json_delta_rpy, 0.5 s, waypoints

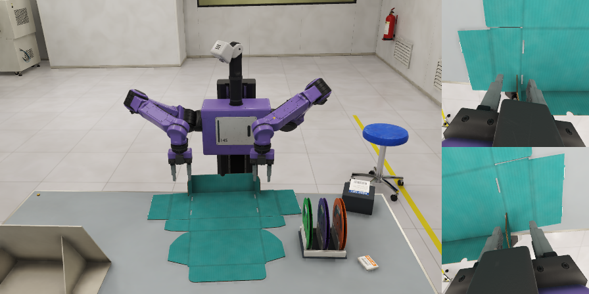R 469 -223 924, 5 1 -100, 8 -100 0, 52. L 475 109 923, 5 0 -100, -12 -99 0, 46. Base. Camera 1929 35 1744, -90 -6 -42, -5 100 -3

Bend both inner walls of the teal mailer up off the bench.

{"right": {"position": {"x": 36.1, "y": -97.0, "z": -53.3}, "rotation": {"roll": 3.8, "pitch": 2.7, "yaw": -5.3}, "grip": 1.00}, "left": {"position": {"x": 40.4, "y": 94.9, "z": -53.4}, "rotation": {"roll": -3.6, "pitch": 2.7, "yaw": 5.2}, "grip": 1.00}}
